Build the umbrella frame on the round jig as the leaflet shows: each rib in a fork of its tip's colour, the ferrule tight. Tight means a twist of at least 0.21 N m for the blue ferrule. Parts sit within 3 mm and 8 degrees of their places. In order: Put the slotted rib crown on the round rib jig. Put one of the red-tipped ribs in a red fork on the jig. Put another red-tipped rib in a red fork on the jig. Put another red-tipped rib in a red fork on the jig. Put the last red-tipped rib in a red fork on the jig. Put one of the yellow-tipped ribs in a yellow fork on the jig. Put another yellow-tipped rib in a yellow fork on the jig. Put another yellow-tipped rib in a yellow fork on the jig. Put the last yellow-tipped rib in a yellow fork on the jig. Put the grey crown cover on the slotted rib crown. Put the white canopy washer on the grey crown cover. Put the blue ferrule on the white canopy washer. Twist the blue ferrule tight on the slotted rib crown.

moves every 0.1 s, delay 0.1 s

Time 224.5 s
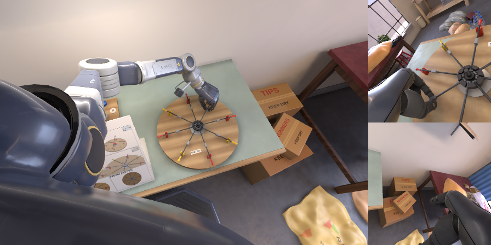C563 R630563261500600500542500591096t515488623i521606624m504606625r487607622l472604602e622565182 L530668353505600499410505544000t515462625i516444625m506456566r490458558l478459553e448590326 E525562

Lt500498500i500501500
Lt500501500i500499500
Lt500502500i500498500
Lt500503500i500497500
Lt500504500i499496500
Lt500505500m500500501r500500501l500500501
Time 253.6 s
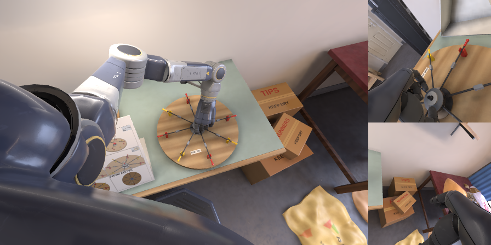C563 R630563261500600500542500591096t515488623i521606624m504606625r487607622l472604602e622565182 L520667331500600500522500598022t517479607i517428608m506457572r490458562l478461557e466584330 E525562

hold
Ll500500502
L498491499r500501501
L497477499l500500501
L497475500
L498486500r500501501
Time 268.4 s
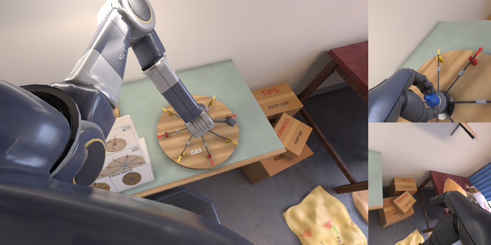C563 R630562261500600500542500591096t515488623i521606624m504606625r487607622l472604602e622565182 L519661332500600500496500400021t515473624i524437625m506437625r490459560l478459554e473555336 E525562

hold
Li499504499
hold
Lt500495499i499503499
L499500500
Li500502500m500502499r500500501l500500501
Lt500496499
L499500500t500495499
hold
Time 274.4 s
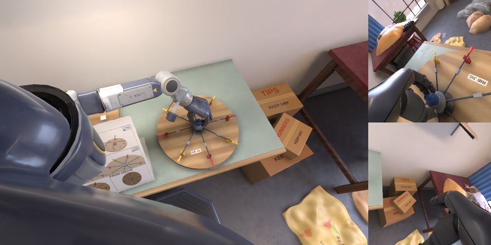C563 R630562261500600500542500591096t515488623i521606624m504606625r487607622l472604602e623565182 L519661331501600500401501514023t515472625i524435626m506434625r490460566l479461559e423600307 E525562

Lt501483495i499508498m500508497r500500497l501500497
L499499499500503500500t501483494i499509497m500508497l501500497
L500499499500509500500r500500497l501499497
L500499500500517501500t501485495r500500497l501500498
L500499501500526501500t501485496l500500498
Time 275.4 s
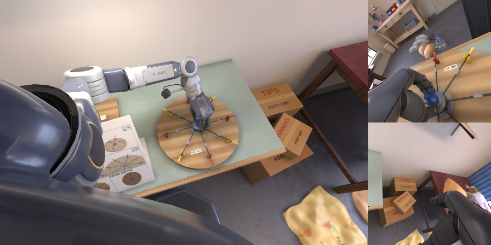C563 R630562261500600500542500591096t515488623i521606624m504606625r487607622l472604602e622565182 L519661331500600500447500585019t515470624i523435625m507435625r491459558l479460552e439593322 E525562

L500499500500552499500t501486496r499499499l500499499
L499499500501552499500t500488496i499507498m500506498
L499500499501552500500t499490497i500506498m500504498r499499499l500499499
L499500499501553501500t499491497r500499499
L500500500501553500500t499492498m501503499
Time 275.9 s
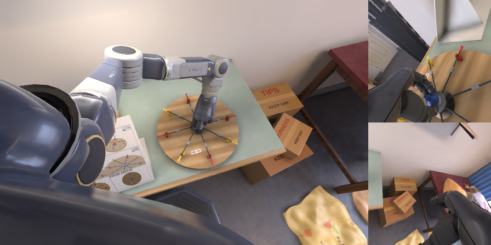C563 R630562261500600500542500591096t515488623i521606624m504606625r487607622l472604602e622565182 L519661331500600500550500587020t516470624i524435625m506435625r490458556l478459551e469583331 E525562

L499500500501552500500t499491498r500499499
L499500499501552500500t499489497m500504499e521490499
L499500499501552500500t499488497m500505498
L499500499500552500500
L499500499500553500500t500489497
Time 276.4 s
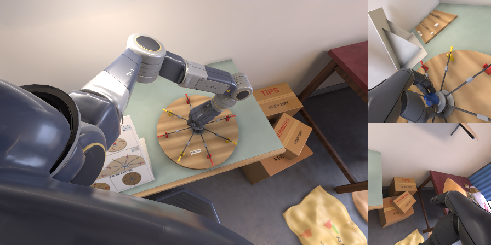C563 R630563261500600500542500591096t515488623i521606624m504606625r487607622l472604602e622565182 L519661331500600500600500506020t515470624i524435625m506435625r490457556l478458551e479576331 E525562

L499500499500552500500
L499500499500552500500
L498500499500552500500
L498499499500552499500e490480506
L499499499500551499500
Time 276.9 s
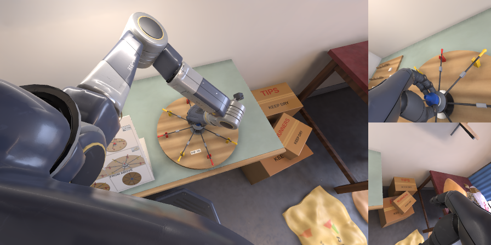C563 R630563261500600500542500591096t515488623i521606624m504606625r487607622l472604602e622565182 L519661331500600500559500420020t515470624i524435625m506435625r490457556l478458551e478565334 E525562

L498499499500547500500
L498499499500541500500
L498499499500532500500
L498499499500523499500e486492502
L499500499500514499500
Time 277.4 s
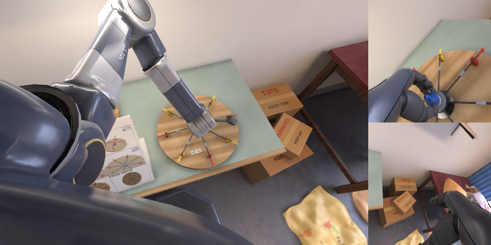C563 R630563261500600500542500591096t515488623i521606624m504606625r487607622l472604602e622565182 L519661331500600500497500400020t515470624i524435625m506435625r490457556l478458551e473556336 E525562

L499500499500506500500
hold
hold
hold
hold
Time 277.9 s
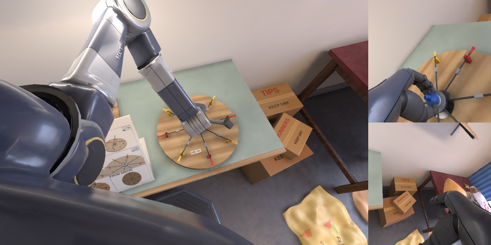C563 R630562261500600500542500591096t515488623i521606624m504606625r487607622l472604602e622565182 L519661331500600500488500401020t515470624i524435625m506435625r490457556l478458551e471555336 E525562

L499499500
hold
hold
L499499500
Lt500493498i499504499m500503499
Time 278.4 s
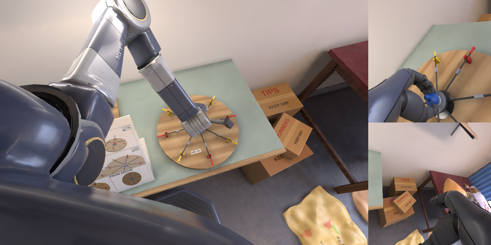C563 R630562261500600500542500591096t515488623i521606624m504606625r487607622l472604602e622565182 L519661331500600500488500401020t515470624i524435625m506435625r490457556l478458551e471555336 E525562

Lt500498500i500501500m500501500
Lt500501500i500499500m500499500
Lt500502500i500498500m500498500
Lt500503500i500496500m500496500
Lt500505500i500495500m500495500r500500501
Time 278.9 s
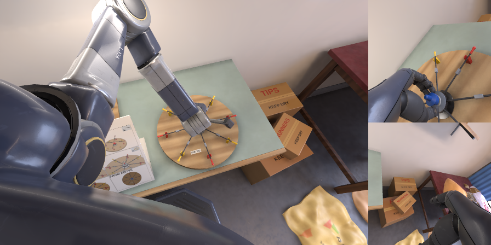C563 R630562261500600500542500591096t515488623i521606624m504606625r487607622l472604602e622565182 L519661331500600500488500401025t515473624i524433625m506433625r490457556l478458551e471555336 E525562

Lr500501502l500501501
Lr500502506l500502505
Li499499500r500501504l500501504
Lr500501506l501501506
L499500500500498499500r500501505e497505500
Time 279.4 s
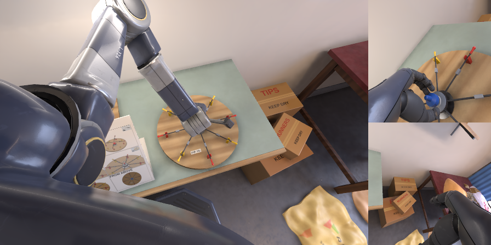C563 R630562261500600500542500591096t515488623i521606624m504606625r487607622l472604602e622565182 L519661331500600500488500401033t515477624i524429625m506429625r490459561l478460556e471555336 E525562

L499499500500488499500l501501504
L499499500500475500500r500500502l500500502
L500499500500461500500l500500501
L500500499500451500500
L500500499500447500500
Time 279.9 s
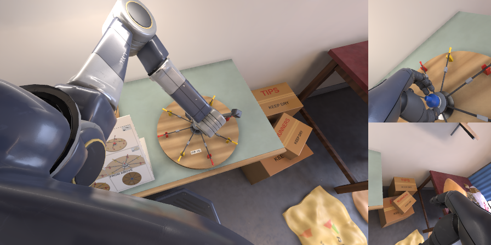C563 R630562261500600500542500591096t515488623i521606624m504606625r487607622l472604602e622565182 L519660332501600500533500406033t515477624i523429625m506429625r490460566l479461559e473561335 E525562

L499500500500447501500
L498500500500447501500e508527492
L499500500500447500500
L498500500500447500500
L499500500500447499500
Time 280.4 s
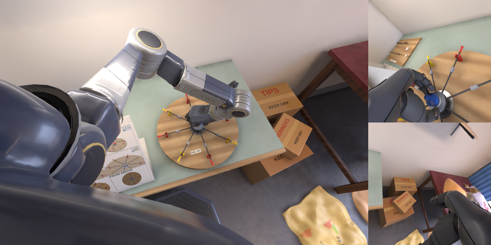C563 R630563261500600500542500591096t515488623i521606624m504606625r487607622l472604602e622565182 L519661332500600500599500489033t515477624i523429625m506429625r490460566l479461559e479577331 E525562

L499500500500447499500
L498500500500447500500
L498499500500447500500
L498499500500447499500
L497500501500447499500
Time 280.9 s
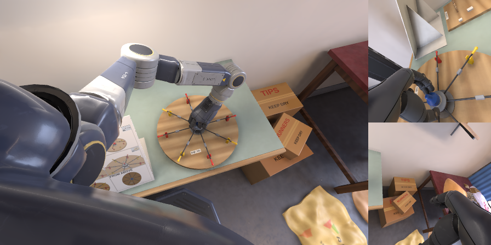C563 R630563261500600500542500591096t515488623i521606624m504606625r487607622l472604602e622565182 L519661332500600500562500578033t515477624i523429625m506429625r490460566l479461559e471584330 E525562

L497500500500447500500
L498499499500447500500
L499499499500447499500e453520487
L498500499500447499500
L498500499500449500500
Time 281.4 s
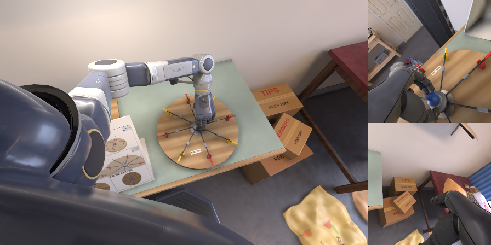C563 R630563261500600500542500591096t515488623i521606624m504606625r487607622l472604602e622565182 L519661332500600500467500594033t515477624i523429625m506429625r490460566l479461559e448594324 E525562

L498499499500459500500
L499499499500471500500
L500499499500485499500
hold
L499500499500500500500
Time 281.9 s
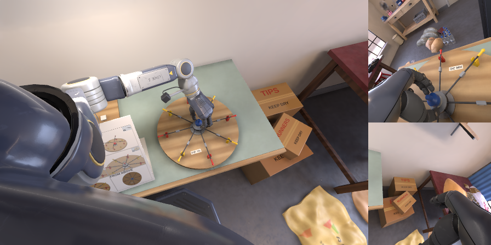C563 R630563261500600500542500591096t515488623i521606624m504606625r487607622l472604602e623565182 L519661332501600500428500569033t515477624i523429625m506429625r490460566l479461559e436598317 E525562

hold
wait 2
Lt500499500
Lt500495500i500504500m500505500
hold
Lt500495500i500504500m500505500
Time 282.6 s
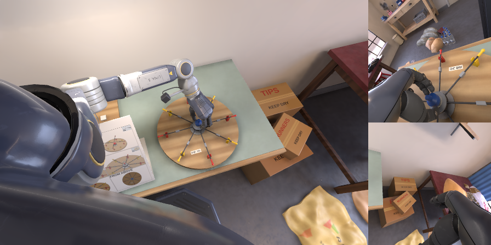C563 R630563261500600500542500591096t515488623i521606624m504606625r487607622l472604602e622565182 L519661332500600500428500570027t515474624i523431625m506432625r490460566l479461559e436598317 E525562

Lt500496500i500504500m500504500
Lt500494498i500502499m500503499
Lt501485495i499506498m500506497r500500497l500500498
Lt502481494i499508498m499508497l501500497
Lt501483495m499508497r500500497
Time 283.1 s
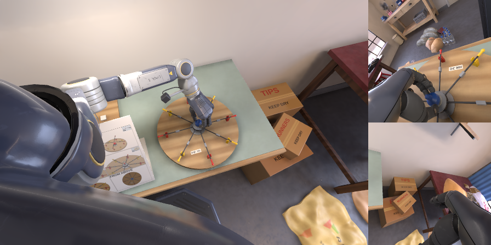C563 R630563261500600500542500591096t515488623i521606624m504606625r487607622l472604602e622565182 L519661332500600500428500570021t516470624i523434625m506435625r490460564l478461558e436598317 E525562

L499500500500504500500t501483495i499509498m500509497r500500497l501499497
L498501500500511500500t501482494i499511497m500510496r500500497
L498501499500521500500t501483495r500500497l500500498
L499500499500529500500i498509497m500509497r500500497l500500498
L499500500500538500500t501484496i498508498m500507498l500500498
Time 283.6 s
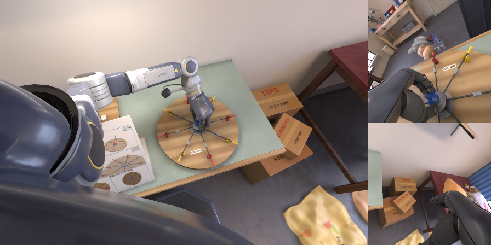C563 R630563261500600500542500591096t515488623i521606624m504606625r487607622l472604602e622565182 L519661332500600500451500587019t516470624i524435625m506436624r490460559l479460554e443595322 E525562

L499500500500546500500r500499498l500499498
L500500500500551500500t501485496i499507498r500499498l500499498
L500500499501552500500t501486496
L499500499501552500500t500487496m500506498r499499499l500499499
L499500499500552500500t500488496i499507498
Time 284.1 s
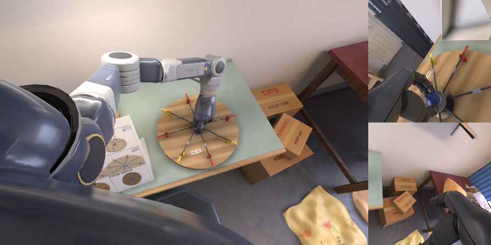C563 R630563261500600500542500591096t515488623i521606624m504606625r487607622l472604602e622565182 L519661332501600500541500591019t516470624i523434625m506436625r490459557l478459551e466586330 E525562

L499500499500552500500t500489497i499506499m500505498r500498499
L499500500500552500500
L499500499500552500500e518491500
L499500499501551500500
L499500499501551500500
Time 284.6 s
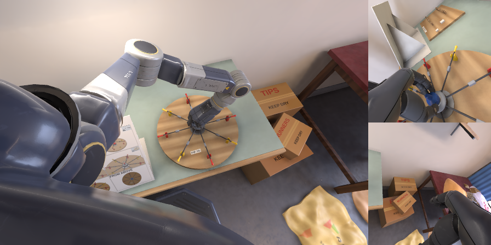C563 R630563261500600500542500591096t515488623i521606624m504606625r487607622l472604602e622565182 L519661332501600500599499516020t516470624i523434625m506436625r490457556l478458551e477580331 E525562

L499500499500552500500t499490497
L499500499500552500500m500504498r499500500
L499500499500551500500
L499500499500551500500
L499500499500551500500t500489497m500505499e491479506
